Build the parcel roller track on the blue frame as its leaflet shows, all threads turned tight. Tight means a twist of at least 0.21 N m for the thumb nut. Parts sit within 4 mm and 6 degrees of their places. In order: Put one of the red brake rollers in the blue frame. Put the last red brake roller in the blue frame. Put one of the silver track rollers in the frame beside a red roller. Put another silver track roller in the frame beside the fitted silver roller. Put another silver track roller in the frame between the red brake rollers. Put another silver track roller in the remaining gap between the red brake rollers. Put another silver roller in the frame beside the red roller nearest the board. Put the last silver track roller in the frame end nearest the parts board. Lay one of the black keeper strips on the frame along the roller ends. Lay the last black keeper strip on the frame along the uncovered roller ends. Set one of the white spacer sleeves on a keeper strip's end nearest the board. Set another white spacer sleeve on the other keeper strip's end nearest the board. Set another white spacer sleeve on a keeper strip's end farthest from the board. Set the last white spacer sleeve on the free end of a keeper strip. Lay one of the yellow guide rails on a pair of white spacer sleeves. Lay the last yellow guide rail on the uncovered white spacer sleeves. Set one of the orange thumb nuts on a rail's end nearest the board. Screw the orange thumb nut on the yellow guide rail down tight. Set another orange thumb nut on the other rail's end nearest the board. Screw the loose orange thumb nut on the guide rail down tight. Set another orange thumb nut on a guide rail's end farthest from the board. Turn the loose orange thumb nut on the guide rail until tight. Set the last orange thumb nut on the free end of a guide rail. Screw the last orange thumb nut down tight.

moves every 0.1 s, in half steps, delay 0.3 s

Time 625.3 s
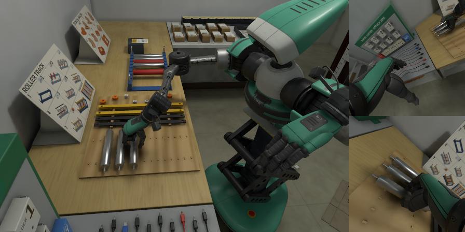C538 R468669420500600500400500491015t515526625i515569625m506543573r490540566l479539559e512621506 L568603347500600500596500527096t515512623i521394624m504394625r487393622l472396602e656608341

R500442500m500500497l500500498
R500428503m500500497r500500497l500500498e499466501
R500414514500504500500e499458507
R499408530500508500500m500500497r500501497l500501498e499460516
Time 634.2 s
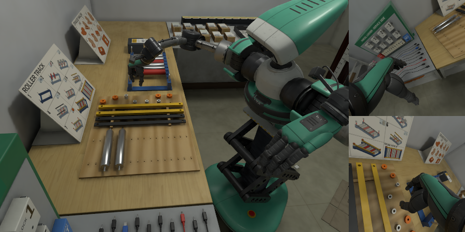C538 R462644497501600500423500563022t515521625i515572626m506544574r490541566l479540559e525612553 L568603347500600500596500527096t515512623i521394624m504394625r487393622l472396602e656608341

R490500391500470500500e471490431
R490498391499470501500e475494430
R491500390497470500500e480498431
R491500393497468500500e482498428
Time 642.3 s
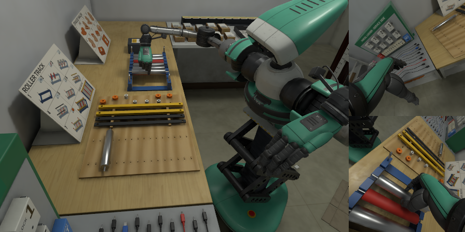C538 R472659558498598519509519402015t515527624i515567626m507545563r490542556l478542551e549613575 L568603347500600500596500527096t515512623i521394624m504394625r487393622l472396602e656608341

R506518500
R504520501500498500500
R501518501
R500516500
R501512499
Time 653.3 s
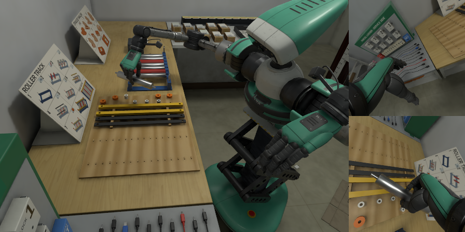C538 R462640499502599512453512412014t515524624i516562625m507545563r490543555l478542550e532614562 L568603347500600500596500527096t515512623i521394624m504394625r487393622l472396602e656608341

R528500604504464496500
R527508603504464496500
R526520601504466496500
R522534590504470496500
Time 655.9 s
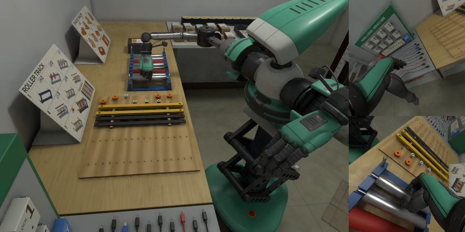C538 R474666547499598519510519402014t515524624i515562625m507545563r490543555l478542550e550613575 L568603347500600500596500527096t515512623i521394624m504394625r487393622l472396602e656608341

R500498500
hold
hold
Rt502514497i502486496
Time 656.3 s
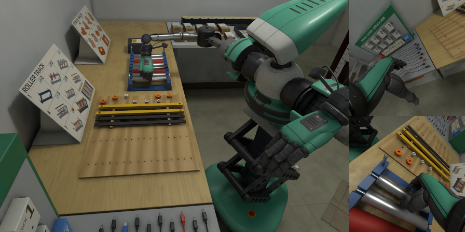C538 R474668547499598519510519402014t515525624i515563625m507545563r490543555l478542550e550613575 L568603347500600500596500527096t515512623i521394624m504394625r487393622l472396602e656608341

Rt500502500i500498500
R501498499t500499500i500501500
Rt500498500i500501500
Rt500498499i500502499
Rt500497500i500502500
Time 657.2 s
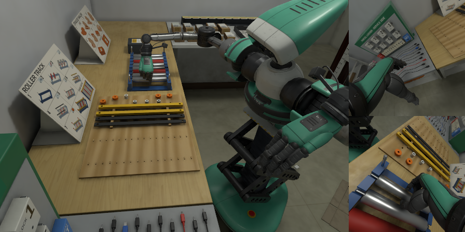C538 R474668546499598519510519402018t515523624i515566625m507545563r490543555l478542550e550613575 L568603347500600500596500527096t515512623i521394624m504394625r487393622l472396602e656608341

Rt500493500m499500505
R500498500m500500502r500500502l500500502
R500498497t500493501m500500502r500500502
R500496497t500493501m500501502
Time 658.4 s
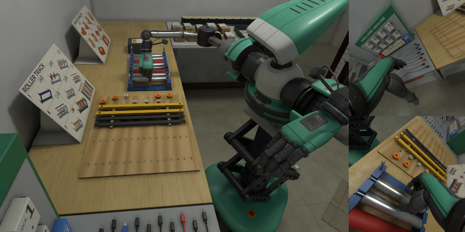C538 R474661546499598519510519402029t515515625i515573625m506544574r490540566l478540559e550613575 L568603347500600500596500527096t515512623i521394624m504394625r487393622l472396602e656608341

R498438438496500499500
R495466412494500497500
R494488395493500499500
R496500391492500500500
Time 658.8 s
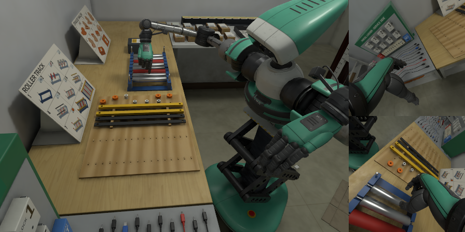C538 R474646541498598518509518402023t515520625i515573625m506544574r490540566l479539560e548613574 L568603347500600500596500527096t515512623i521394624m504394625r487393622l472396602e656608341

R496500391492500500500
R496500391492500500500
R496500391493500499500e461506466
R494500393493500499500e461504463
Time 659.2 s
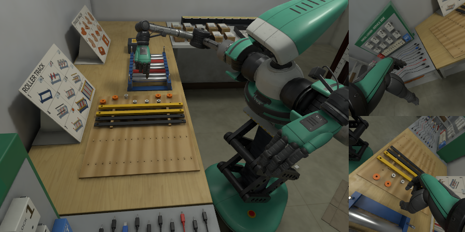C538 R473643519499599514510514401022t515521624i515573625m506544574r490540566l479539560e541614569 L568603347500600500596500527096t515512623i521394624m504394625r487393622l472396602e656608341

R494498393492500500500
R496500391492500500500
R494502393492500500500
R496512394492500500500
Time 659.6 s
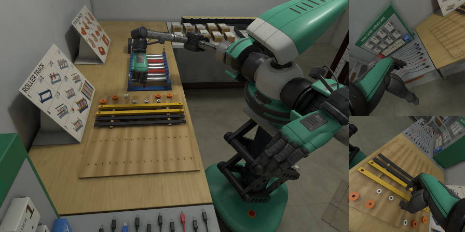C538 R472643495500600509510509401022t515521624i515573625m506544574r490540566l479539560e532616562 L568603347500600500596500527096t515512623i521394624m504394625r487393622l472396602e656608341

R497524401492500500500
R496540417493500502500
R497550436494500500500e485516469
R499554460e492514482
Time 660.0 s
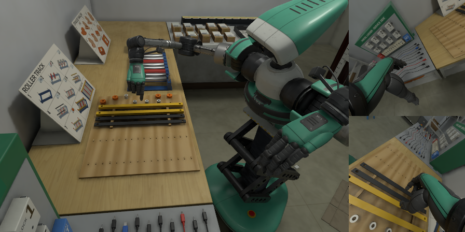C538 R471645471500600503510503401022t515521624i515573625m506544574r490540566l479539560e523618551 L568603347500600500596500527096t515512623i521394624m504394625r487393622l472396602e656608341

R499550480e500514494
R501540493e501512501
R500526497
R500512500
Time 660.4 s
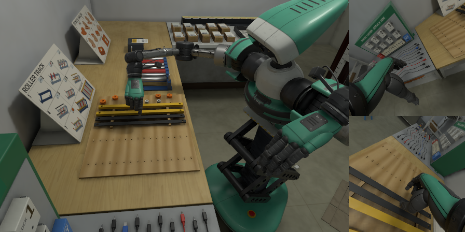C538 R470656459501600501510501401022t515521624i515573625m506544574r490540566l479539560e520622543 L568603347500600500596500527096t515512623i521394624m504394625r487393622l472396602e656608341

hold
hold
hold
hold
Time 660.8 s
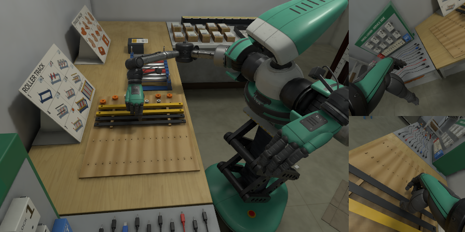C538 R470661458500600500510500401022t515521624i515573625m506544574r490540566l479539560e520624543 L568603347500600500596500527096t515512623i521394624m504394625r487393622l472396602e656608341

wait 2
R503512500t500503500i500495500
R504526498t500504500
R503536500i500495500
R503536500t500504500
R503530500t500502500i500496499
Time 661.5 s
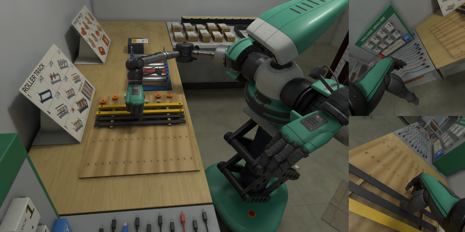C538 R471662458500600500510500401020t515522624i515571626m506544574r490540566l479539560e520624544 L568603347500600500596500527096t515512623i521394624m504394625r487393622l472396602e656608341

R501522499t501509498i501489497m500500498r500500498l500501498
R500512500t500501500i500499500m500499500r499500500l500500499
Rt500506499i500495499m500500499r500500499l500500499
Rt499498501i499505501m500500501r500500501l500500501
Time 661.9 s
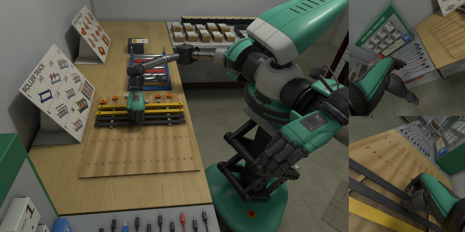C538 R471669458500600500510500401014t515526624i516566625m506544574r490540566l479539560e521627544 L568603347500600500596500527096t515512623i521394624m504394625r487393622l472396602e656608341

hold
Rt500499500i500501500
Rt501506499i501493499m500500499r500500499l500500499
Rt501512497i502488497m500500497r500500497l500500497
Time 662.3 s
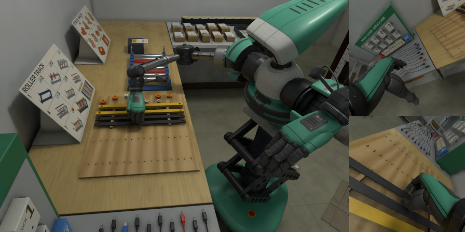C538 R471670458500600500510500401010t515529624i515564625m506543574r490540566l479539559e521627544 L568603347500600500596500527096t515512623i521394624m504394625r487393622l472396602e656608341

Rt500504501i500499501m500500501r499500500l501500500
Rt500502500i499500500m500500501r500500501l500500501
Rt500507498i500494498m500500499r500501499l501500500
Rt501512496i502487496m500500497r500500497l500500497
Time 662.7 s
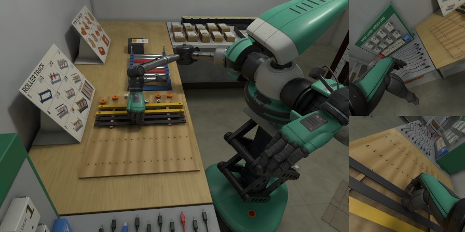C538 R471671458500600500510500401007t516531624i516562625m506544572r490540564l479539558e521627544 L568603347500600500596500527096t515512623i521394624m504394625r487393622l472396602e656608341

Ri502488496m500500497
R500496500t501513496i502487496m500500497r500500497
R500482500m500500497r500500497l501501498
R500462500m500500497l501501498
R500442500m500500497r500500497l501501498
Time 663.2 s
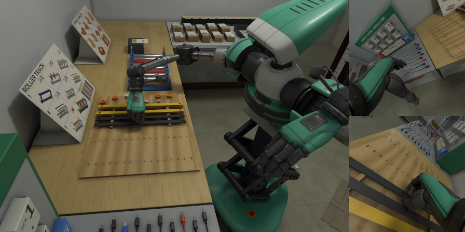C538 R471670458500600500510500401006t515532624i516562625m506544571r490540563l479539556e521627544 L568603347500600500596500527096t515512623i521394624m504394625r487393622l472396602e656608341

R501428501m500500497l500500498
R503418511500502500500e500472506
R506410525500508500500m500500497r500501498l500500498e508464521
R511418552500518500500
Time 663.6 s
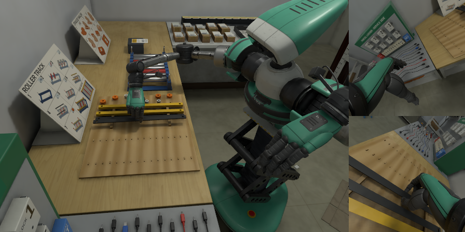C538 R471663458500600500510500401006t515532624i516562625m506544568r490540560l479540554e520625544 L568603347500600500596500527096t515512623i521394624m504394625r487393622l472396602e656608341

R515436577500526500500
R517458593500532500500m500501498r499501499l500501499
R520480601500534500500
R521492606500536500500
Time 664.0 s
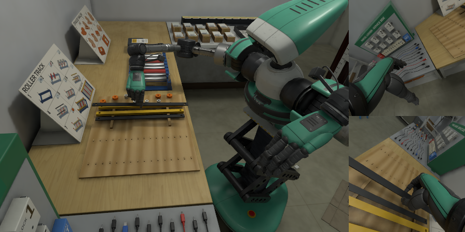C538 R472646464500600500503500400006t515532624i516562625m507544564r490541557l479540552e522619549 L568603347500600500596500527096t515512623i521394624m504394625r487393622l472396602e656608341

R521498606501536499500r500502499l500501500
R521498606501536499500
R521498606500536500500
R521498606500536500500
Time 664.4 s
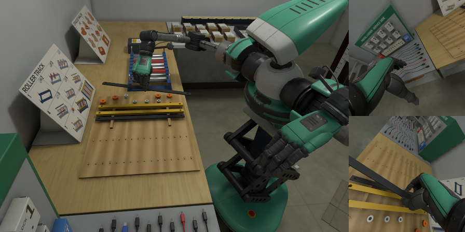C538 R476640485499600500478500402007t515532624i515562625m507545563r490541556l478541551e537615566 L568603347500600500596500527096t515512623i521394624m504394625r487393622l472396602e656608341

R521498606501536499500
R520498604501536499500e587486527
R520498604500536500500
R521498606500536500500
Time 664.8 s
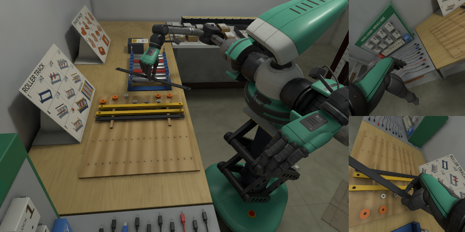C538 R481640508499600500452499412007t515532624i515562625m507545562r490543556l478542551e557610578 L568603347500600500596500527096t515512623i521394624m504394625r487393622l472396602e656608341

R521500606501536499500
R521498606501536499500
R520498607500536500500
R520498607501536501500
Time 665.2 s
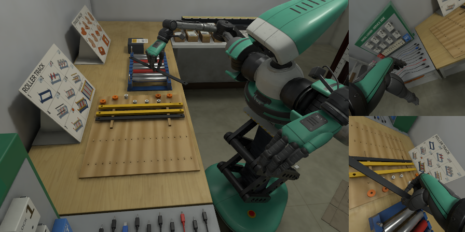C538 R485640531499600499430499429007t515532624i515562625m507545562r490543556l478542551e576607583 L568603347500600500596500527096t515512623i521394624m504394625r487393622l472396602e656608341

R521498606503536500500
R523498604501536499500
R521500603500534500500e539500493
R520504596500532500500e531502493
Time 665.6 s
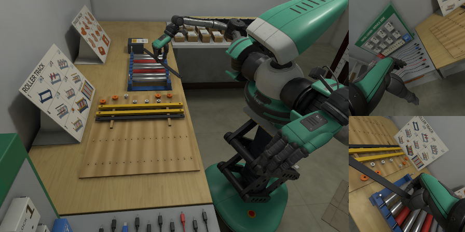C538 R490640554500600499413499450007t515532624i515562625m507545562r490543556l478542551e591604583 L568603347500600500596500527096t515512623i521394624m504394625r487393622l472396602e656608341

R518508586501530499500
R513514570503524500500
R511518555501518501500
R507520534501512501500
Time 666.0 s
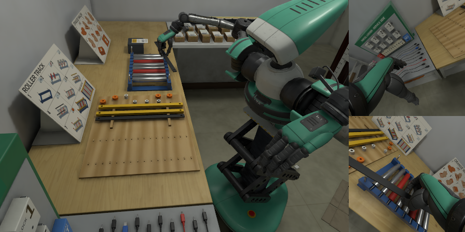C538 R494641576500600499403499474007t515532624i515562625m507545562r490543556l478542551e600604581 L568603347500600500596500527096t515512623i521394624m504394625r487393622l472396602e656608341

R503520517501506499500
R500512506
hold
hold
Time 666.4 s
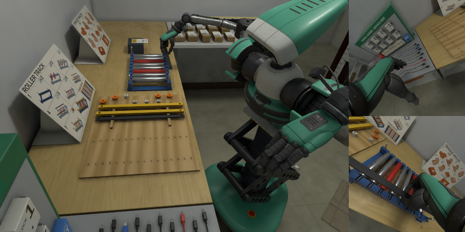C538 R497645588500600500401500489007t515532624i515562625m507545562r490543556l478542551e603603580 L568603347500600500596500527096t515512623i521394624m504394625r487393622l472396602e656608341

hold
hold
hold
hold
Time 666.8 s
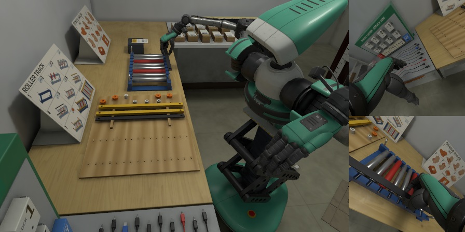C538 R497647589500600500401500489007t515532624i515562625m507545562r490543556l478542551e603603580 L568603347500600500596500527096t515512623i521394624m504394625r487393622l472396602e656608341

R503504497497500500500
R506510497493500499500
R504512498493500499500
R501510499
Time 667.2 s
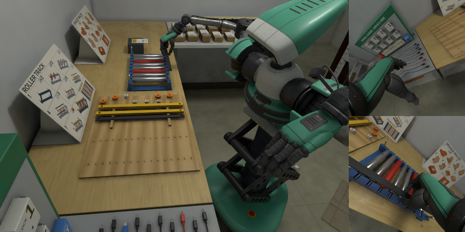C538 R497647589500600500401500489007t515532624i515562625m507545562r490543556l478542551e603603580 L568603347500600500596500527096t515512623i521394624m504394625r487393622l472396602e656608341

R500510500497500500500
R500510500
R500510500
R500508500
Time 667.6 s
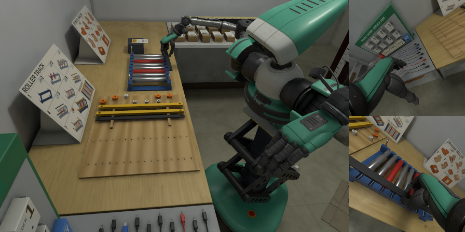C538 R497649588501600496401500489007t515532624i515562625m507545562r490543556l478542551e603605581 L568603347500600500596500527096t515512623i521394624m504394625r487393622l472396602e656608341

hold
hold
hold
hold
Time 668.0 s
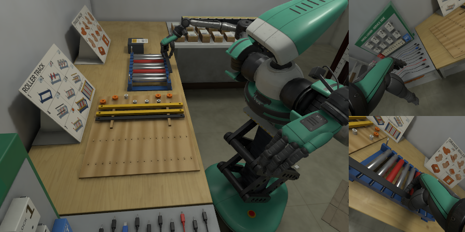C538 R497651588501600495401500489007t515532624i515562625m507545562r490543556l478542551e603605581 L568603347500600500596500527096t515512623i521394624m504394625r487393622l472396602e656608341

hold
R499502499501502501500
R496504499
R497506497503502500500
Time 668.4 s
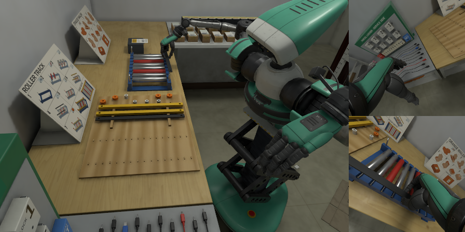C538 R497651588501600495401500489007t515532624i515562625m507545562r490543556l478542551e603605581 L568603347500600500596500527096t515512623i521394624m504394625r487393622l472396602e656608341

R499504499
R500502500503500500500
R501502501
R503502500503500500500
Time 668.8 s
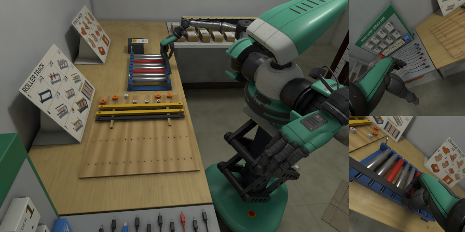C538 R497652588500600496400500491007t515532624i515562625m507545562r490543556l478542551e603605581 L568603347500600500596500527096t515512623i521394624m504394625r487393622l472396602e656608341

R501502499
R500502500501500501500
hold
R500498500
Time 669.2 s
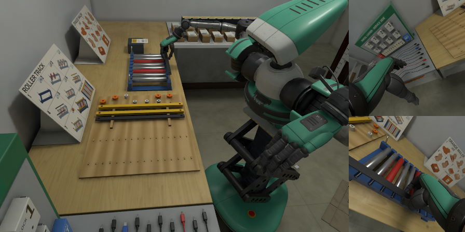C538 R497653588500600498400500491007t515532624i515562625m507545562r490543556l478542551e603604580 L568603347500600500596500527096t515512623i521394624m504394625r487393622l472396602e656608341

hold
hold
hold
R500504500
R500510500
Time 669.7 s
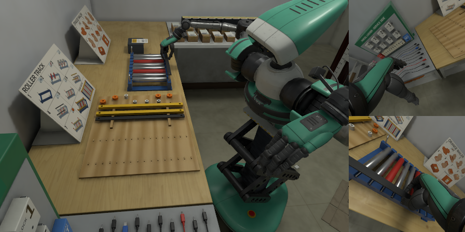C538 R497653588500600499400500491007t515532624i515562625m507545562r490543556l478542551e604604580 L568603347500600500596500527096t515512623i521394624m504394625r487393622l472396602e656608341

R500518500
R500526500
R500530500
R500530500
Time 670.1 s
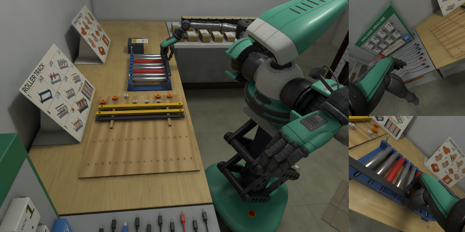C538 R497655588500600499400500491007t515532624i515562625m507545562r490543556l478542551e604605580 L568603347500600500596500527096t515512623i521394624m504394625r487393622l472396602e656608341

R500528500
R500524500
R500514500
hold
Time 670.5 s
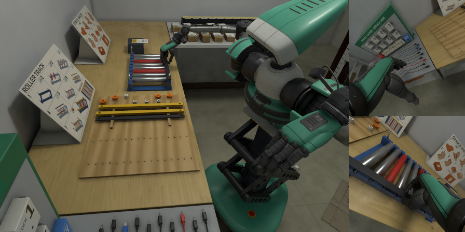C538 R497661588500600499400500491007t515532624i515562625m507545562r490543556l478542551e603606581 L568603347500600500596500527096t515512623i521394624m504394625r487393622l472396602e656608341

hold
hold
hold
Rt500507498i501493498
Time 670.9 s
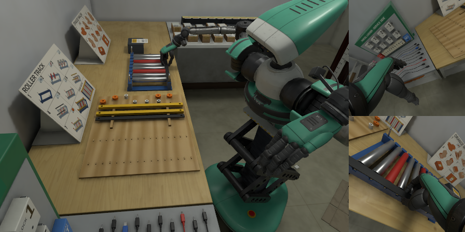C538 R497664588500600499400500491007t515532624i515562625m507545562r490543556l478542551e603606581 L568603347500600500596500527096t515512623i521394624m504394625r487393622l472396602e656608341

Rt500501500i500499500
Rt500499500i500501500
Rt500499500i500502500
Rt500499500
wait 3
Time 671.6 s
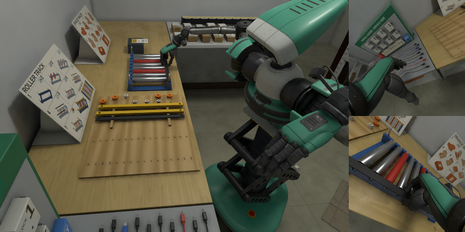C538 R497664588500600499400500491010t515530624i515564625m507545562r490543556l478542551e603606581 L568603347500600500596500527096t515512623i521394624m504394625r487393622l472396602e656608341

R500498500
R500496500
R500488500
R500476500
R500464500t500499500m500499503r500498502l500499502
R501452499t500498500i500501500m500499506r500499504
R501442499m500499509r500498507l501498505
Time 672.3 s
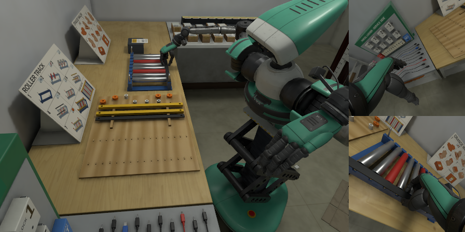C538 R497663588500600499400500491010t515530624i515564625m507545562r490543556l478542551e603606581 L568603347500600500596500527096t515512623i521394624m504394625r487393622l472396602e656608341

R500436500i500501500l501499503
R500434500t500499500m500500505r500500504l501498504
R499440499r500500502l501498503
R499450499m500500502r500500502
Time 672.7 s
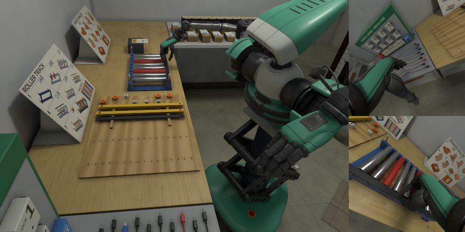C538 R497653588500600499400500491011t515528624i515565625m507543568r490541560l478541554e604604580 L568603347500600500596500527096t515512623i521394624m504394625r487393622l472396602e656608341

R499462499r500500502l500500502
R500474500r500500502
Rr500499501
R501496501
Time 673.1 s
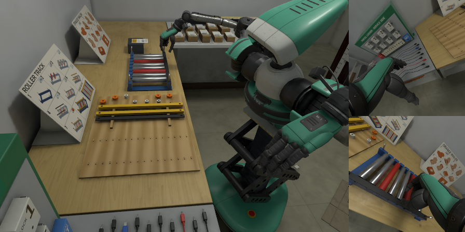C538 R497640588500600499400500491012t515528624i515566625m507543573r490541564l479538558e603602580 L568603347500600500596500527096t515512623i521394624m504394625r487393622l472396602e656608341

hold
hold
B500498497
B502490485
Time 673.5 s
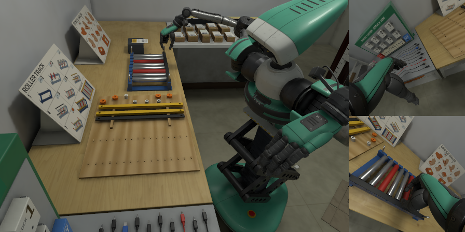C538 R497637588500600499400500491012t515527624i515566625m507543573r490540566l479539559e602601580 L568603347500600500596500527096t515512623i521394624m504394625r487393622l472396602e656608341

B504478468
B505467452
R493510510 B505460442
B506456436
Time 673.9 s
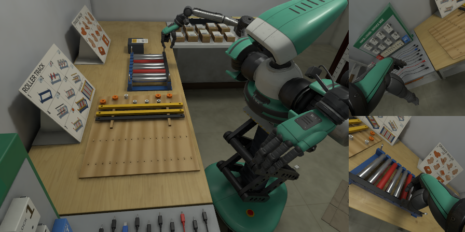C538 R499636593499600500400499494012t515527624i515566625m507543573r490540566l479539559e603601582 L563603350500600501597500524096t515512623i521394624m504394625r487393622l472396602e653608342

B506456436
B505461441
B504468452
B503478466
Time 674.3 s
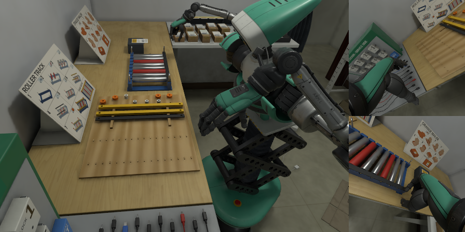C538 R513637630500600499401500511012t515527624i515566625m507543573r490540566l479539559e614601598 L533603380500600500600500506096t515512623i521394624m504394625r487393622l472396602e623608354

B502490484
hold
hold
hold
